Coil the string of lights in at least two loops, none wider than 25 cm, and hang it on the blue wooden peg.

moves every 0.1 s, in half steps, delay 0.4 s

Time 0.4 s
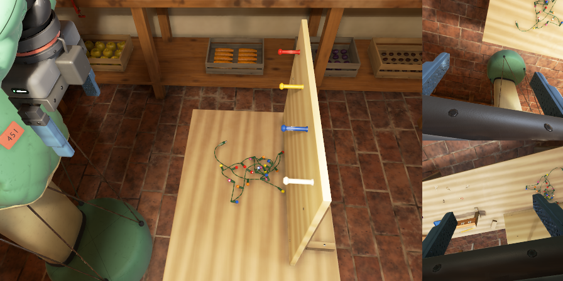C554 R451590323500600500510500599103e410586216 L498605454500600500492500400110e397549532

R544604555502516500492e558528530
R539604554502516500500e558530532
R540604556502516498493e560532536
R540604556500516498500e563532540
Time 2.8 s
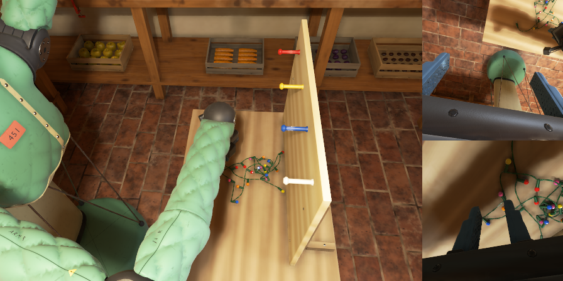C554 R498718383500600499565501576031e464630265 L498605454500600500492500400110e397549532

hold
hold
hold
hold
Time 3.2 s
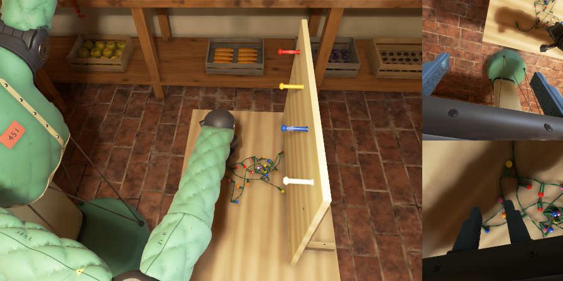C554 R498722383500600500565500576031e464632266 L498605454500600500492500400110e397549532

R496494496
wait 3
R500508500
R500522504500500500497
R503540510500502500500
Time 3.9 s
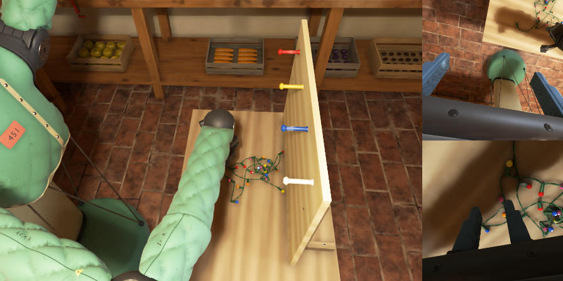C554 R498721382500600500565500576031e464632265 L498605454500600500492500400110e397549532

R505552514
R505558512
R502550508
R498534504502502500500
R498520500
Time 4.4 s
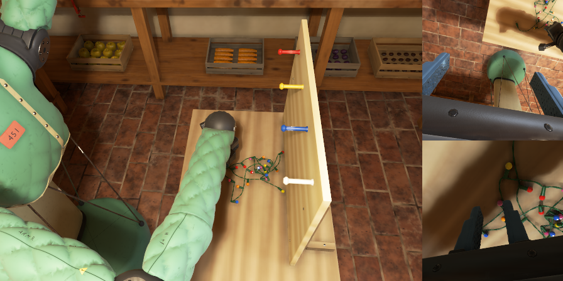C554 R498728384500600500566500575028e465637268 L498605454500600500492500400110e397549532

hold
R498500498
R498498498
hold
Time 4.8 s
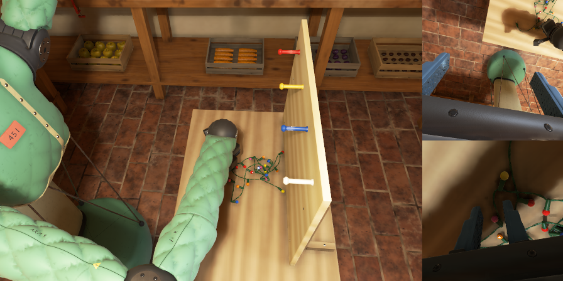C554 R499737386500600500567500574028e466642270 L498605454500600500492500400110e397549532

hold
R498502498
R498506498e505506514
R498508498
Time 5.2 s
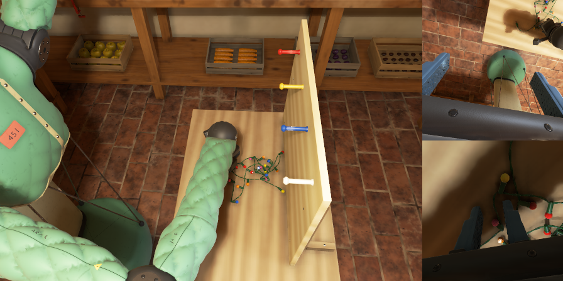C554 R499738386500600500567500574028e466642270 L498605454500600500492500400110e397549532

R498508498
R498510498
R498510500
R498508500
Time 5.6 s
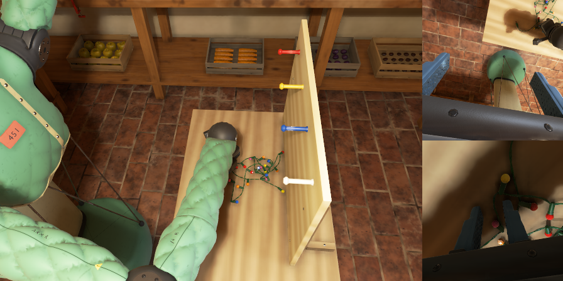C554 R499740386500600500567500574028e466642271 L498605454500600500492500400110e397549532

R498498498
hold
hold
hold
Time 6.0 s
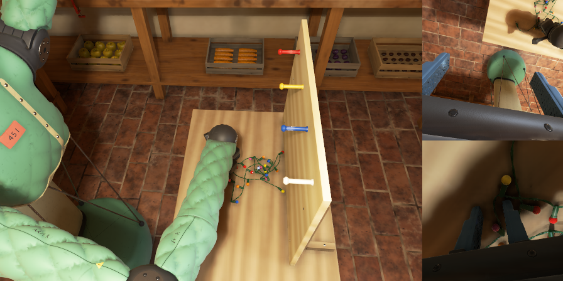C554 R499741385500600500567500574027e466643271 L498605454500600500492500400110e397549532

hold
hold
R498498500500500500472
hold
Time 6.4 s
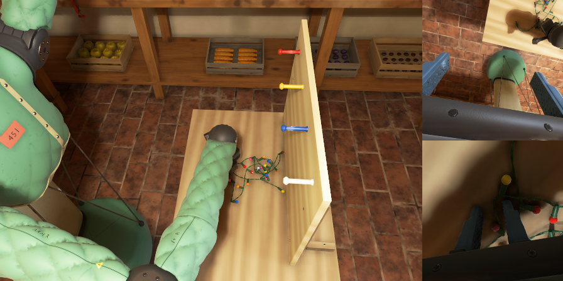C554 R499741385500600500567500574028e466643271 L498605454500600500492500400110e397549532

hold
hold
R496498498
hold
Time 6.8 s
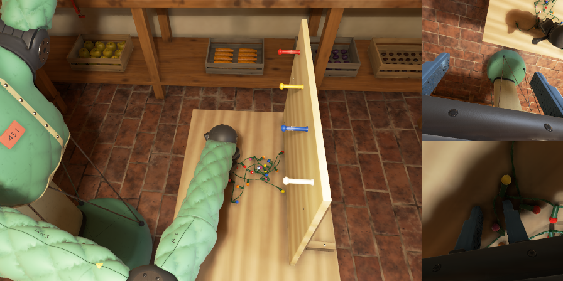C554 R499741385500600500567500574028e466643271 L498605454500600500492500400110e397549532

hold
hold
hold
hold
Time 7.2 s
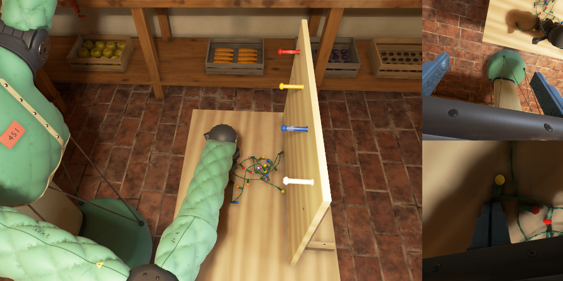C554 R499741386500600500567500574001e466643271 L498605454500600500492500400110e397549532

hold
hold
hold
hold
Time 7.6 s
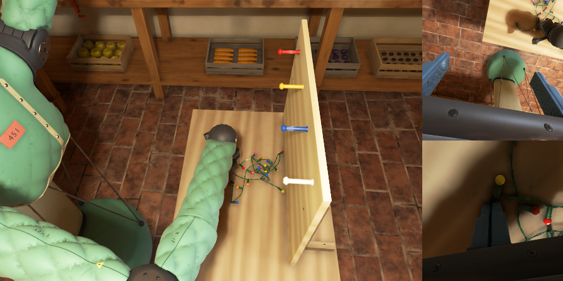C554 R499741386500600500567500574001e466643271 L498605454500600500492500400110e397549532

hold
hold
hold
hold
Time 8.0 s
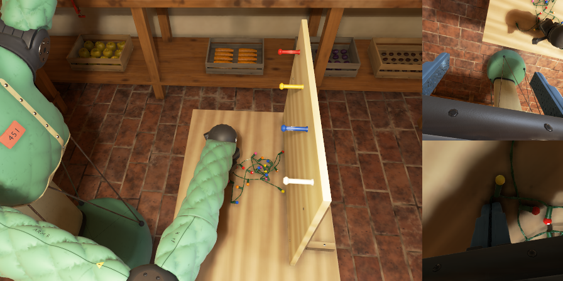C554 R499741386500600500567500574001e466643271 L498605454500600500492500400110e397549532

hold
hold
hold
hold
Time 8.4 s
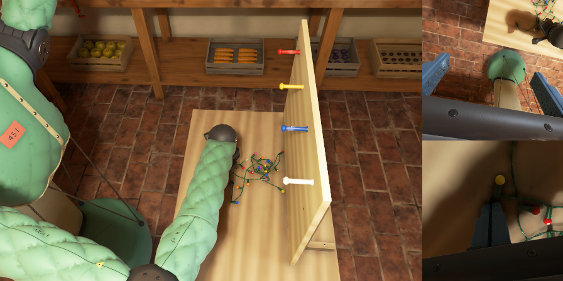C554 R499741386500600500567500574001e466643271 L498605454500600500492500400110e397549532

hold
hold
hold
hold
